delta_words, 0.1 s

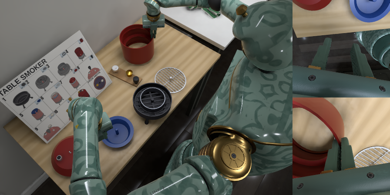R 45 869 913, 3 100 0, 100 -3 4, 3. L -162 758 282, 0 100 -1, 86 0 51, 36. Base. Camera 1812, 1 86 51, 100 -1 0

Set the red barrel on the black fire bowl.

R up 45 near 25 ccw 7 tipleft 2 close 3 L right 1 near 1 tipaway 0
